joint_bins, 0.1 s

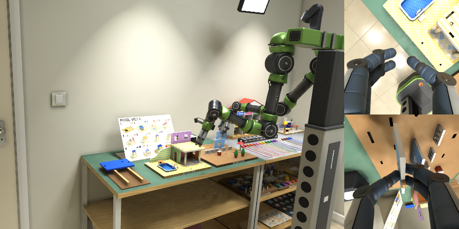R joints -16 28 62 14 -51 -158, 663 36 134, -10 46 -88, -99 0 11, 0, tips 0 -9 144, 12 8 146, -12 8 146. L joints 68 -1 116 41 -110 73, 306 571 208, 18 30 -93, 68 -73 -11, 18, tips 0 18 145, 12 -17 147, -12 -17 147. Torso joints 744. Base. Camera -926 1640 680, 80 -56 -19, -57 -82 5

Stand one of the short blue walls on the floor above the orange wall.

122 121 144 113 121 153 0 128 128 128 128 128 128 128 128 128 124 124 132 119 130 115 35 128 128 128 128 128 128 128 128 128 128 128 128 128
